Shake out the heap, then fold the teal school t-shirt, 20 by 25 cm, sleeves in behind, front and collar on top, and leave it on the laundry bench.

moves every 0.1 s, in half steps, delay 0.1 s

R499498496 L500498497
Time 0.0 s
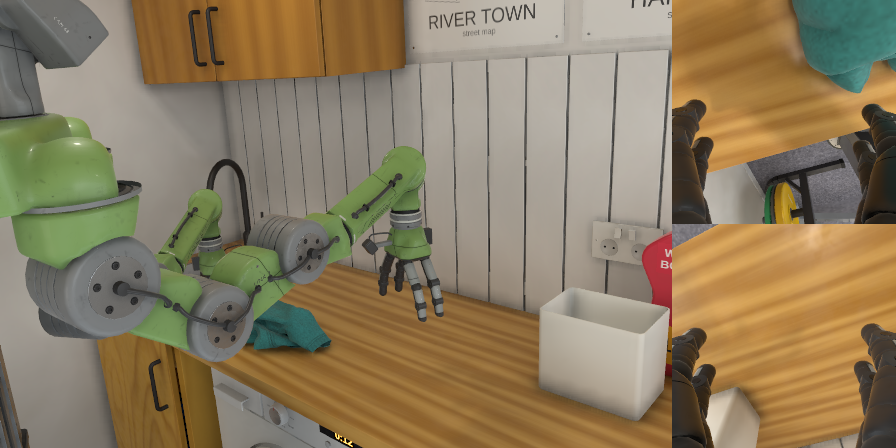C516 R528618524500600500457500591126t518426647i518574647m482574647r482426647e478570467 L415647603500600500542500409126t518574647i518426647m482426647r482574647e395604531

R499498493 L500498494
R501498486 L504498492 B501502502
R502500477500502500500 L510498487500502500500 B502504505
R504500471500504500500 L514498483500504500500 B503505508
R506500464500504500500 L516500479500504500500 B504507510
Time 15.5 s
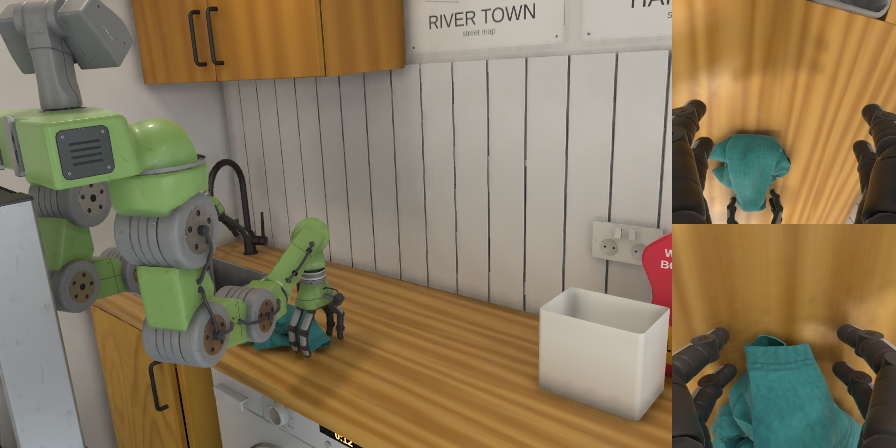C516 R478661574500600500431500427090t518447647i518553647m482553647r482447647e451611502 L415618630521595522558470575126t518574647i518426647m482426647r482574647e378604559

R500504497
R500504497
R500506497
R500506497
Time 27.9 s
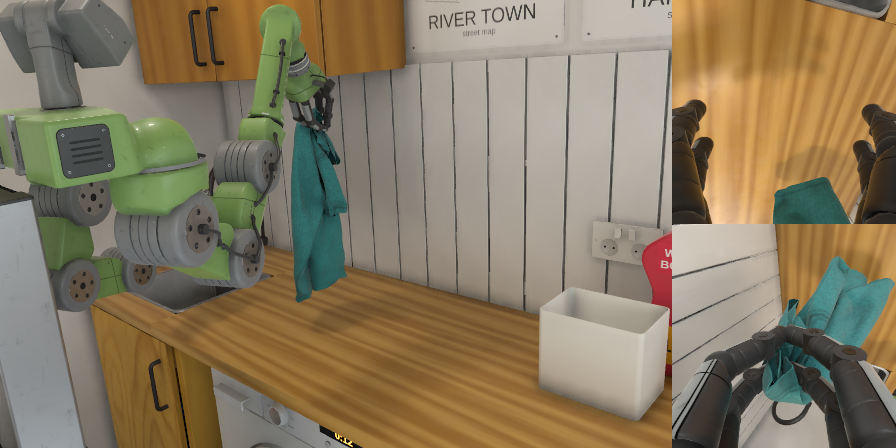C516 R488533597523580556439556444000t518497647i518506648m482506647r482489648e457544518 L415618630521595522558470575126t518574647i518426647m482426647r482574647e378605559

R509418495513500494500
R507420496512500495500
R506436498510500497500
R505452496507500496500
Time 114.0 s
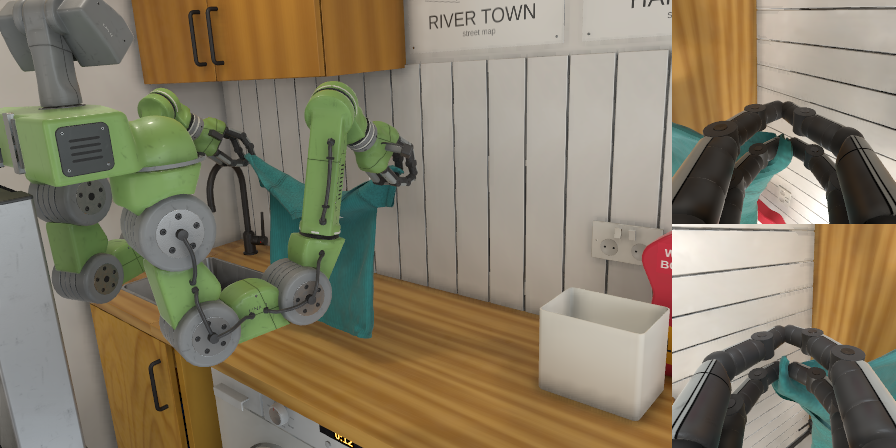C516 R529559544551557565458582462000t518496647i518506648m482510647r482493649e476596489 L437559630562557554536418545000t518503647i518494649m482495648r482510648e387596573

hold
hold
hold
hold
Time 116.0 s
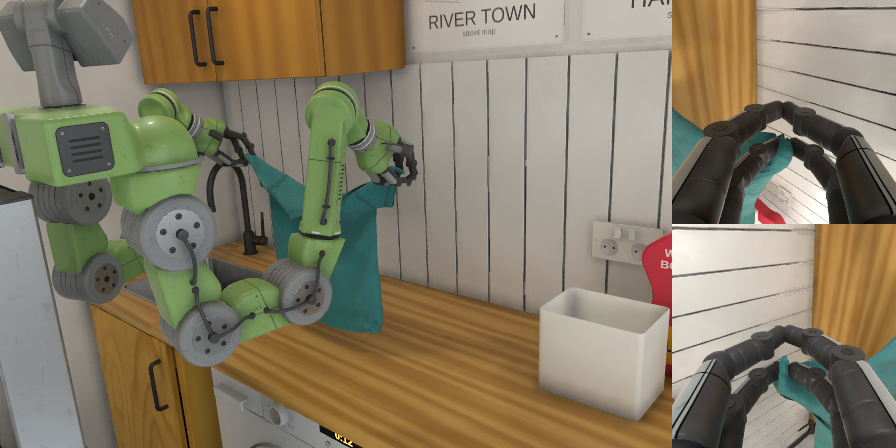C516 R529559544551557565458582462000t518496647i518506648m482510647r482493649e476596489 L437559630562557554536418545000t518503647i518494649m482495648r482510648e387596573

hold
hold
hold
hold
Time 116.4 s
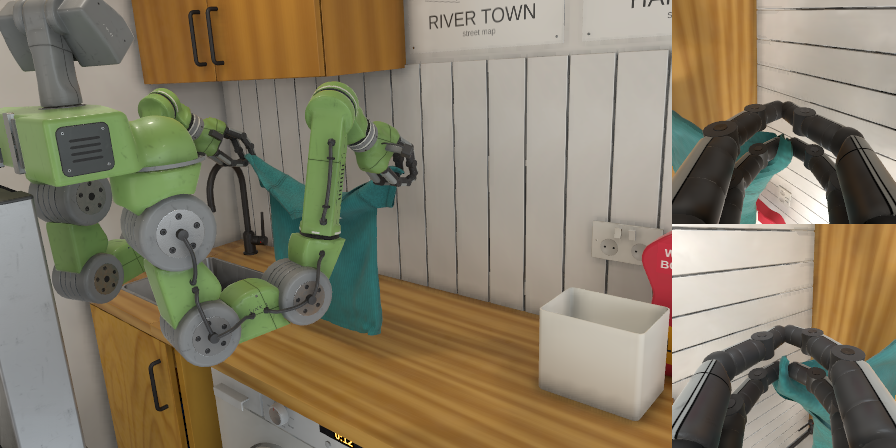C516 R530559544551557565458582462000t518496647i518506648m482510647r482493649e476596489 L437559630562557554536418545000t518503647i518494649m482495648r482510648e387596573

hold
hold
hold
hold
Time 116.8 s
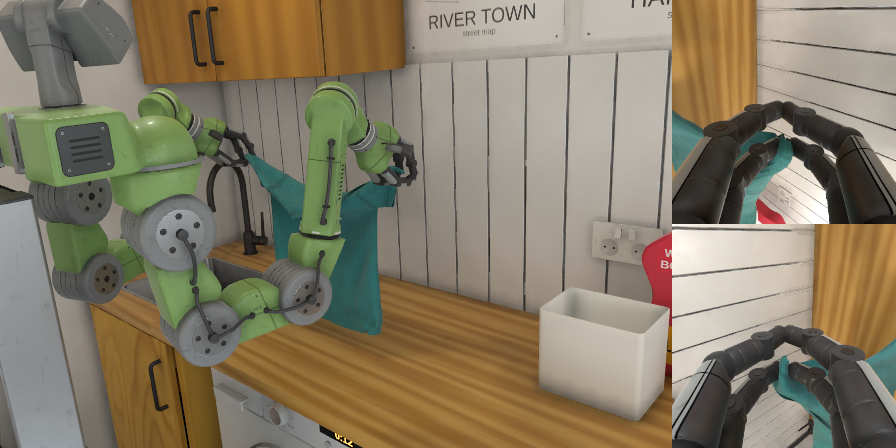C516 R529559544551557565458582462000t518496647i518506648m482510647r482493649e476596489 L437559630562557554536418545000t518503647i518494649m482495648r482510648e387596573

hold
hold
hold
hold
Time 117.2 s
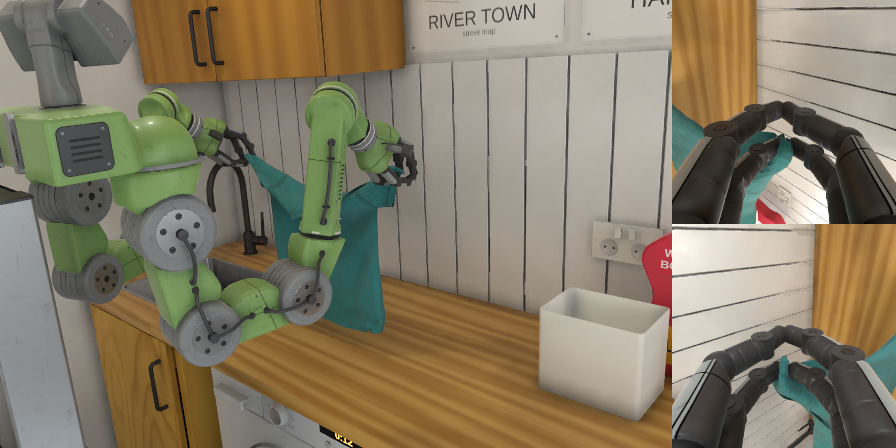C516 R530559544551557565458582462000t518496647i518506648m482510647r482493649e476596489 L437559630562557554536418545000t518503647i518494649m482495648r482510648e387596573

hold
hold
hold
hold
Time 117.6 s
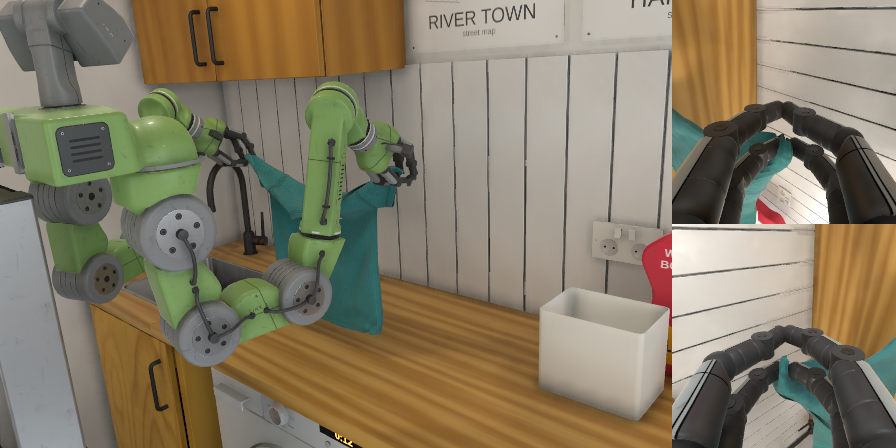C516 R529559544551557565458582462000t518496647i518506648m482510647r482493649e476596489 L437559630562557554536418545000t518503647i518494649m482495648r482510648e387596573

R513498510502500496500 L510500512503500497500
R529500525505500493500 L525500529506500495500
R546502545509500492500 L543500548509498492500
R559502558511500491500 L554500561511498488500
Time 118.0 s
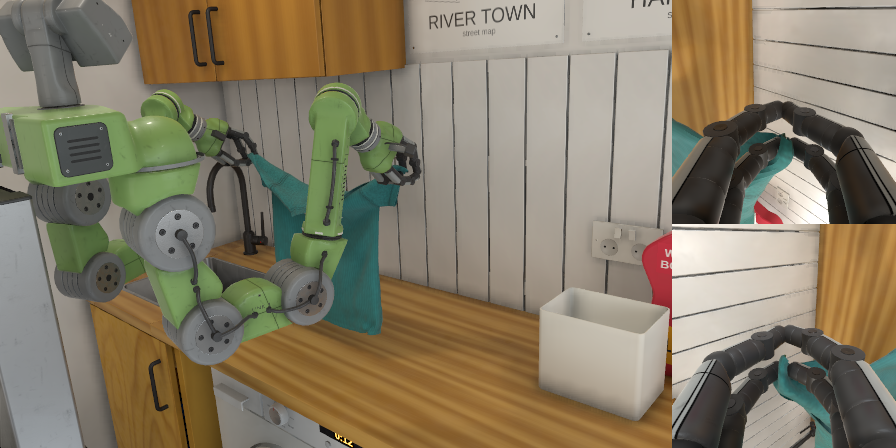C516 R534559548552554566460584463000t518496647i518506648m482510647r482493649e479597492 L441559634563554556535416542000t518503647i518494649m482495648r482510648e390598577

R566500562512500490500 L561500566511500488500
R566498562512500490500 L561500566511500488500
R562498561512500490500 L560498565511498491500
R560500562511502491500 L559498563511498491500
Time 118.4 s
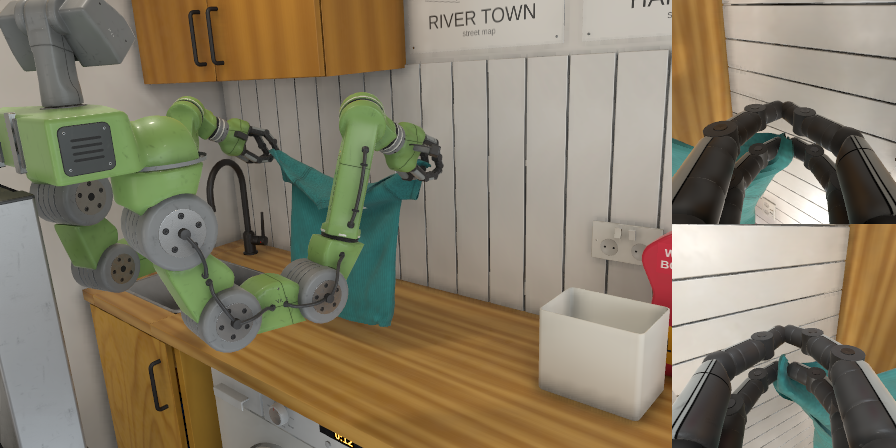C516 R548559562555546570465588469000t518496647i518506648m482510647r482493649e484598497 L454560649566546559529412537000t518503647i518494649m482495648r482510648e396600584

R561502563508502491500 L560502562509500492500
R560504562506500492500 L560506562508500494500
R552508553506500495500 L552508553505498493500
R543510542 L542508543505498493500
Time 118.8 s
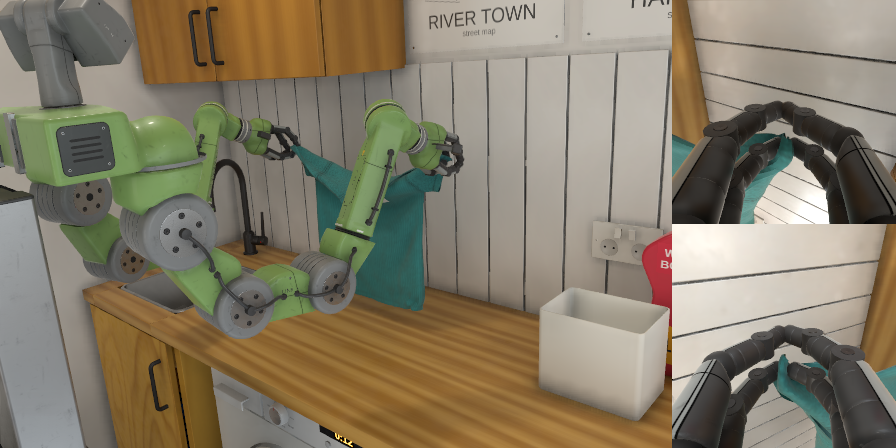C516 R560560575557540571469591473000t518496647i518506648m482509646r482493649e488596502 L467560663568541561525409533000t518503647i518494649m482495648r482510648e401598588

R537510534505502496500 L535508536
R520524517502500499500 L518526519502500499500
R496552495495500504500 L498552494495500504500
R475570474489500509500 L477568475492500509500
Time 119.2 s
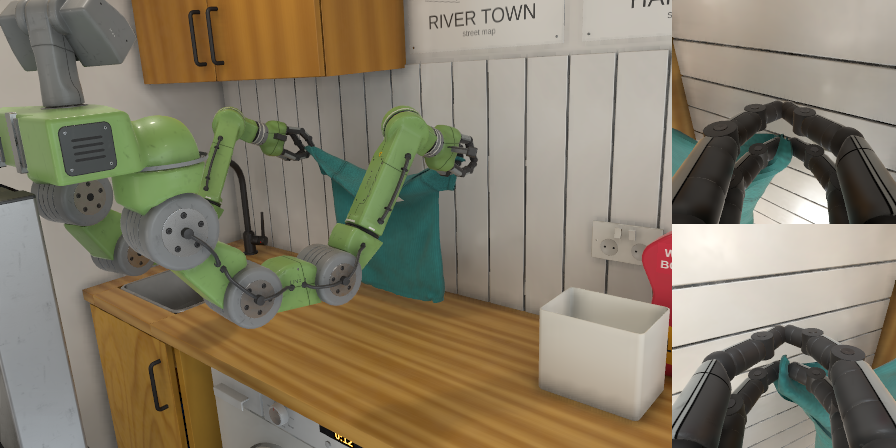C516 R567565582557540572469592474000t518496647i518506648m482509646r482493649e488597503 L473565670568540562524408532000t518503647i518494649m482495648r482510648e402600588

R464570460486500512500 L465568462488500513500
R458566454486500514500 L456566454484500516500
R456562451484498516500 L453562451483502517500
R453560448483498517500 L450560450483502517500e482528481
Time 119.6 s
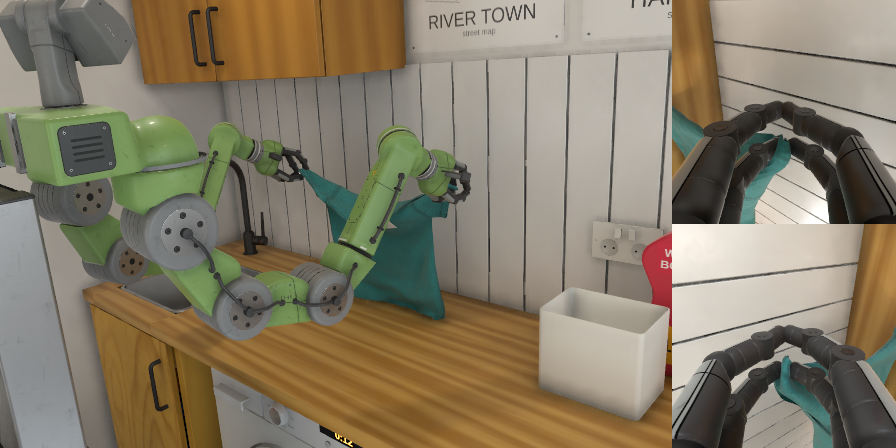C516 R559580574554551567462586466000t518496647i518506648m482510647r482493649e483605498 L465580662564551558532414540000t518503647i518494649m482495648r482510648e398607582

R452558446480498517500 L450558450483502517500
R449556446480498517500 L449558449481502518500
R449554446481498518500 L446554449481502518500
R449556446481500518500 L446556449481500518500
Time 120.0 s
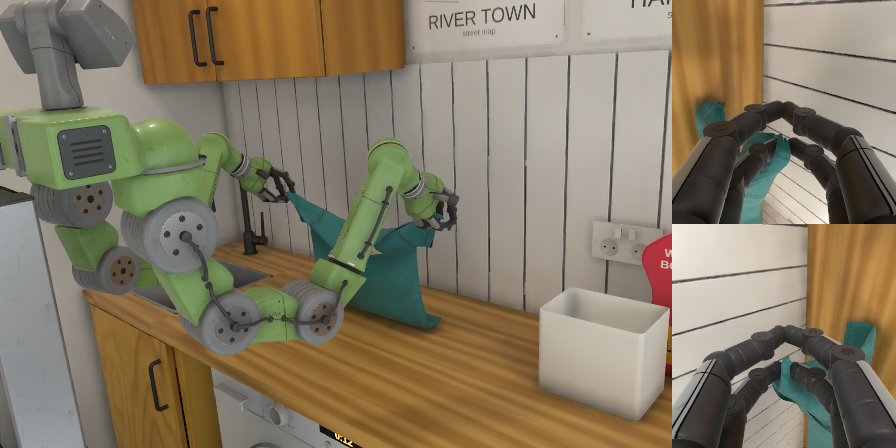C516 R549592563546564561453576455000t518496647i518506648m482510647r482493649e478610493 L455593651558565550542424550000t518503647i518494649m482495648r482510648e393612577

R451556445481500518500 L448558447480500517500
R452558446481498518500 L451558448480502517500
R452560449481498518500 L452558449481502518500
R452560452481498518500 L453560451481502518500
